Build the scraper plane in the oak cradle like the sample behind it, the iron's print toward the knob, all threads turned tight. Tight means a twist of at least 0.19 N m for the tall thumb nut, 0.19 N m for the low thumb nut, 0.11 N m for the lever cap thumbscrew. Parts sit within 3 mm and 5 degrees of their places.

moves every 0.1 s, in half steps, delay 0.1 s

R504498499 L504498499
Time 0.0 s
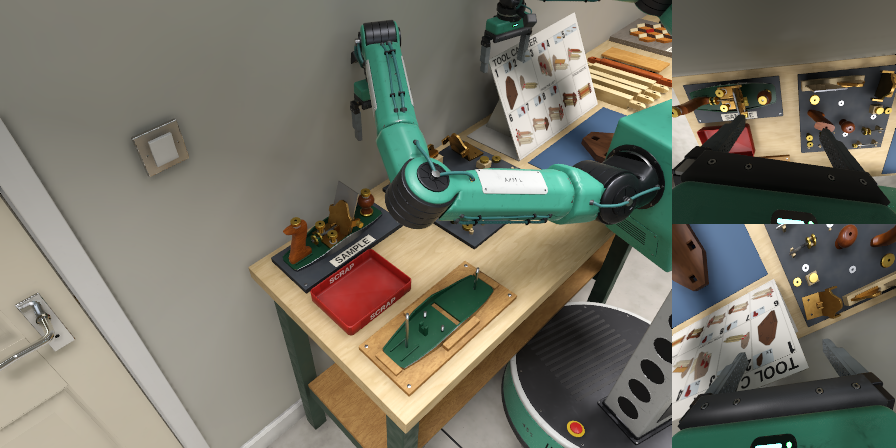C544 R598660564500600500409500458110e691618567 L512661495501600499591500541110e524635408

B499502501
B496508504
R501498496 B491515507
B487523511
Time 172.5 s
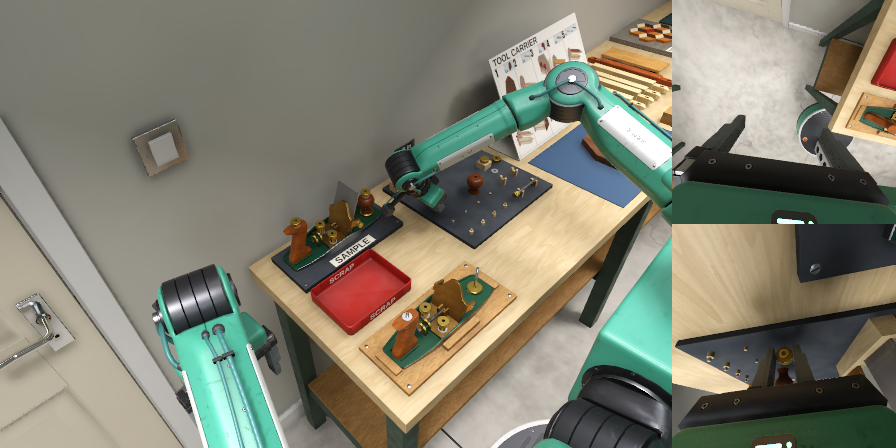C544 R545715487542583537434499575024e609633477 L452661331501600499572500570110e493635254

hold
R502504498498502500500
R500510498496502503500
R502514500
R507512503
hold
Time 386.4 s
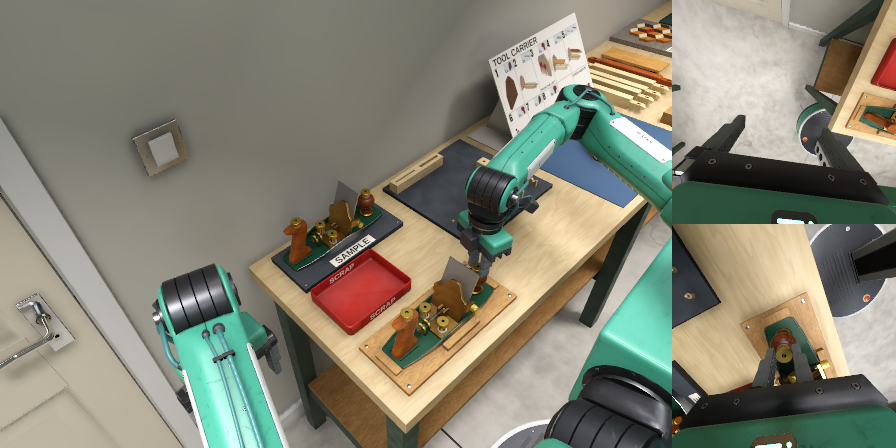C544 R557701420500600500535500406024e621651488 L452661332501600499572500570110e493635254

R502498502500610500500
R502498502500612500500
R502498502500612500500e504478497
R502498502500610500500
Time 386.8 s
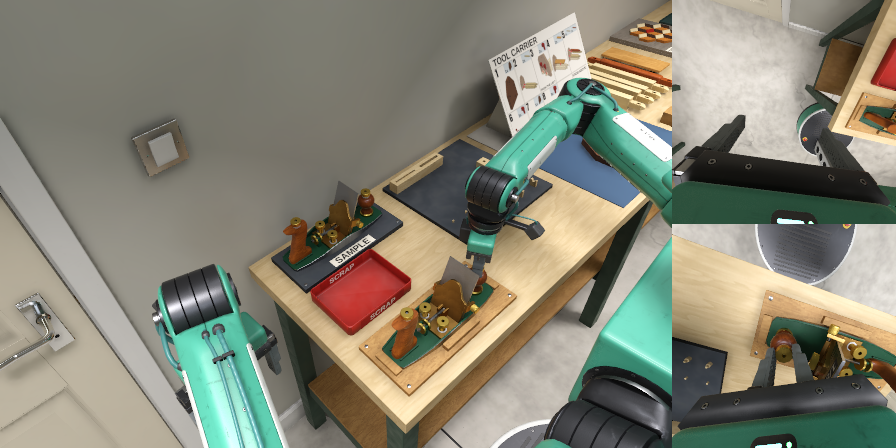C544 R557701420500600500454500411024e621648488 L452661331501600500572500570110e493635254

R502498502502610500500
R502498502502612500500
R502498502500612500500e503472493
R502498502500612500500
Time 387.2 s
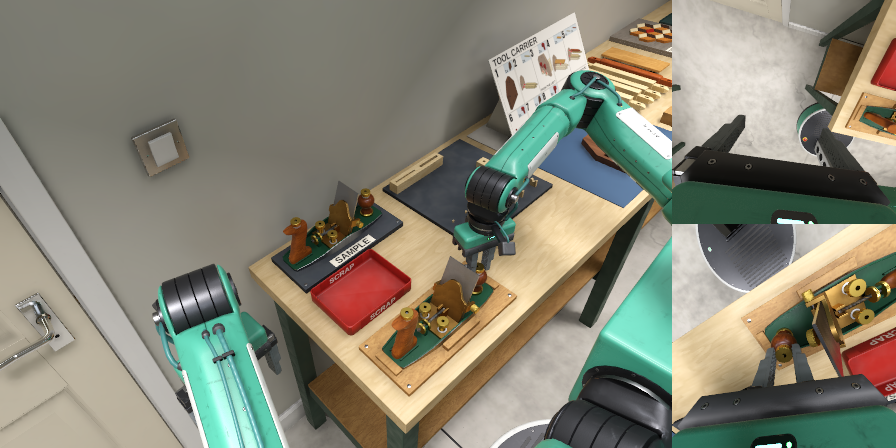C544 R557701420500600500403500474024e622643487 L452661331501600499572500570110e493635254

R504498501502612500500
R504498501502610500500
R504498499500610500500
R504498499502612500500e501472492
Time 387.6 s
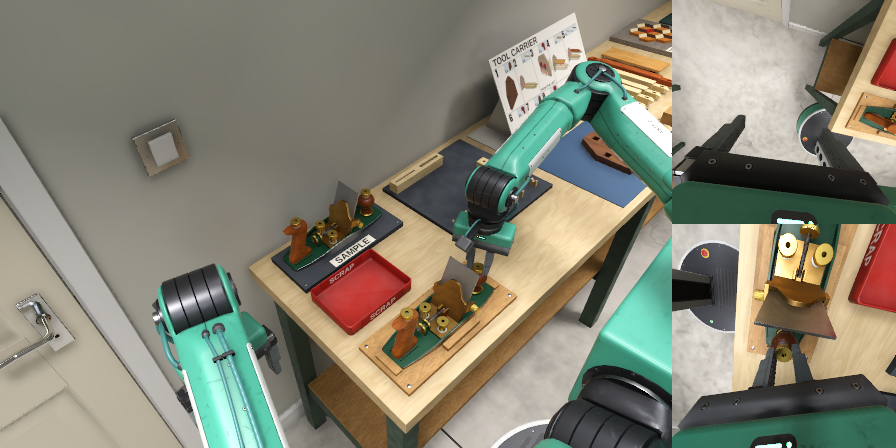C544 R557701420499600499422500563023e623637486 L452661332501600499572500570110e493635254

R502498500502612500500
R502498500500610500500e502470489
R502498500500610500500
R502496500500612500500
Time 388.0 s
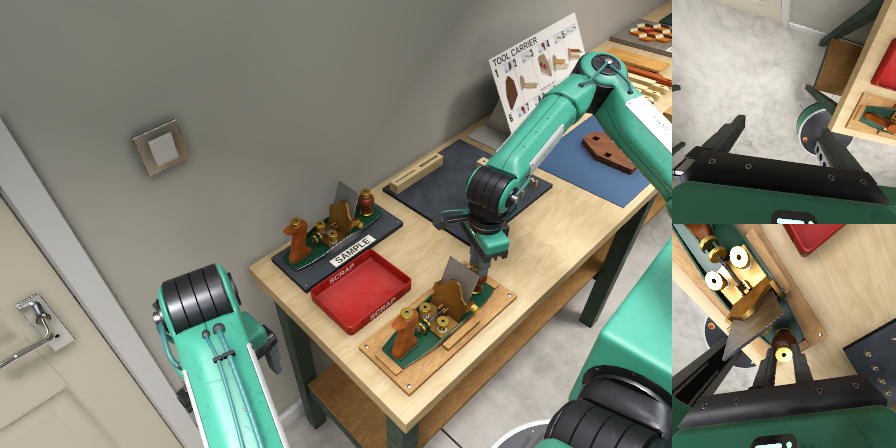C544 R557701420499600500484500599023e624631484 L453661332501600499572500570110e493635254

R502496502500612500500
R502496500500612498500e501466486
R502496502500612498500
R502496500500610500500
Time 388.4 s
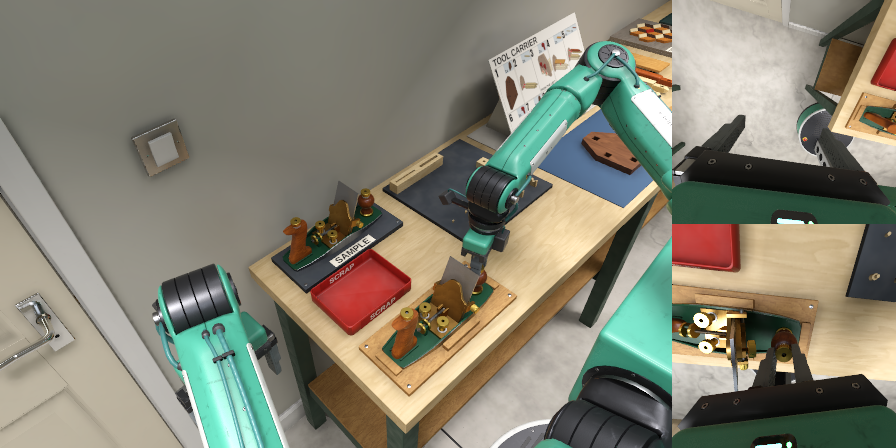C544 R557701420500600500563500578023e624625481 L452661331501600499572500570110e493635254

R502496500500610500500
R502496500500612500500
R502496502500604500500e500462478
R502496502500564500500
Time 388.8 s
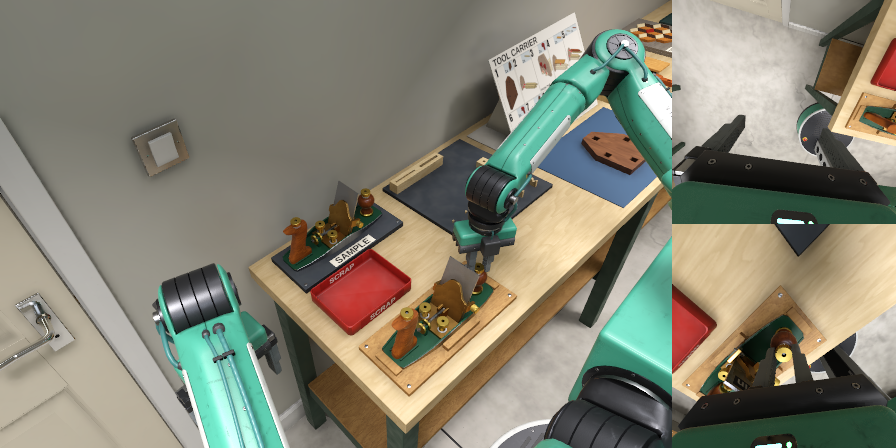C544 R557701420499600500600501505023e625618478 L452661332501600499572500570110e493635254

R504496501500522500510
R504496501500504500500
hold
R502498500
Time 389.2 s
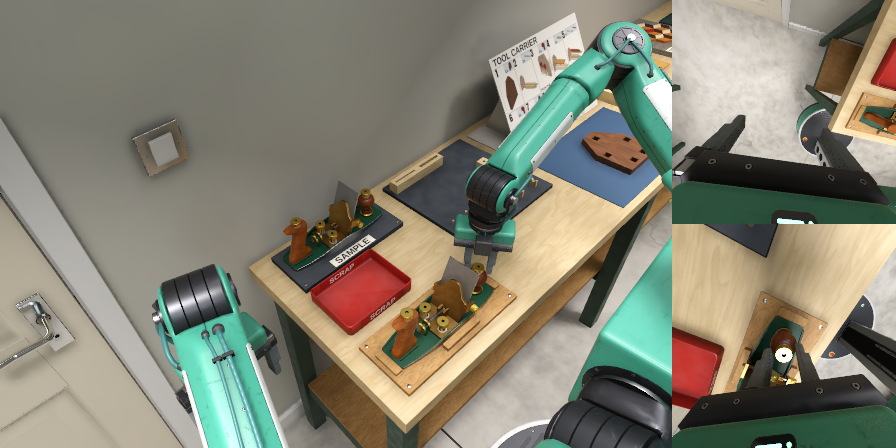C544 R557701420499600500597500476033e626614476 L452661332501600499572500570110e493635254

R502498498500492500500
R502500500500454500500
R502500500500412500500
R504500501500392500500
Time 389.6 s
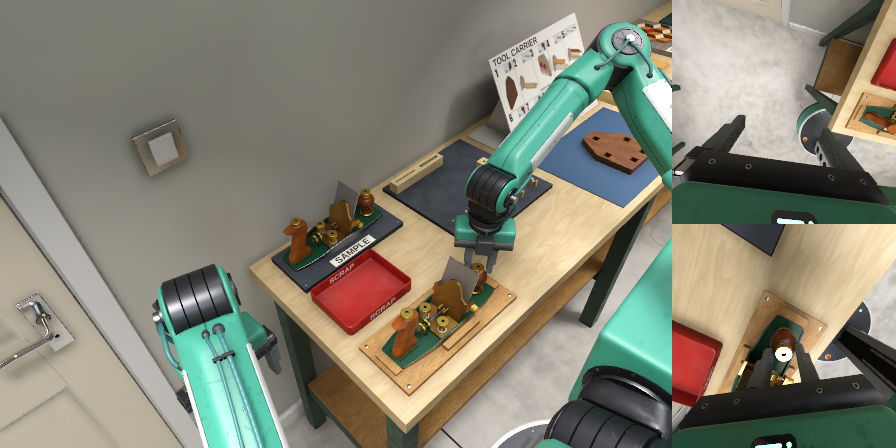C544 R557701420500600500600500500033e625618478 L452661331501600500572500570110e493635254

R504498501500388502500
R502498500500388502500e495534515
R502498500500390500500
R502500500500390500500e494530511
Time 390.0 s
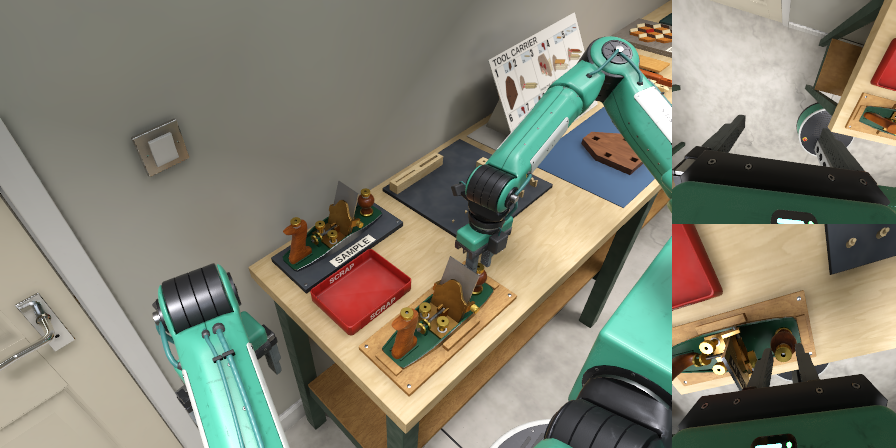C544 R557701420500600500574501567033e625624481 L453661332501600499572500570110e493635254

R504500499500390500500
R504498499500388502500
R504500499498388502500e498530511
R502500500500390500500
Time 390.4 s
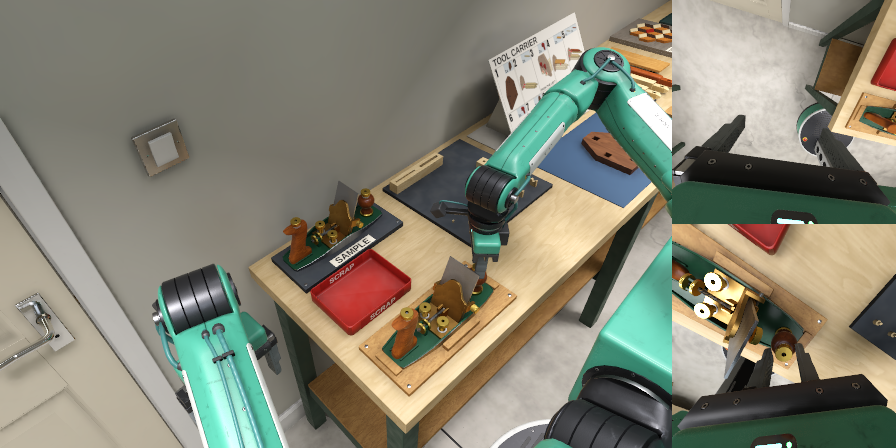C544 R557701420500600500500500600033e624631484 L452661331501600499572500570110e493635254

R502498500500390500500
R502498500500388500500
R502498502500388500500e497524507
R504500499500390500500
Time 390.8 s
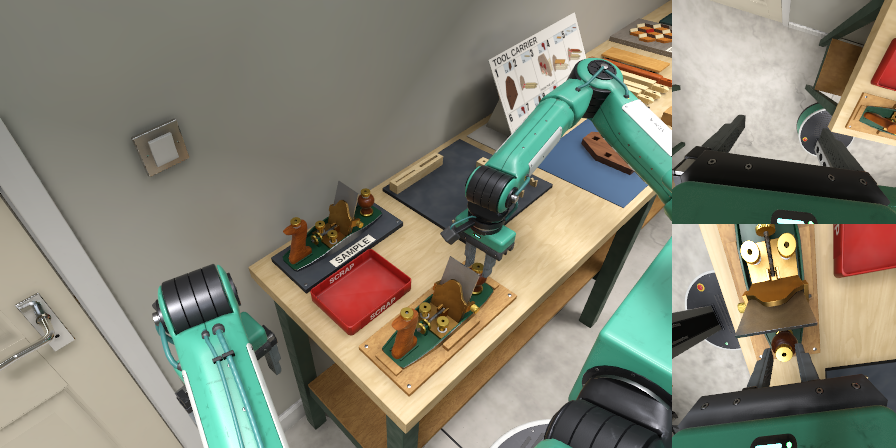C544 R557701420500600500426500567033e623637486 L452661331501600499572500570110e493635254

R504498499498390500500
R502500500498388500500e495526505
R502500502500388502500
R502500500500390502500
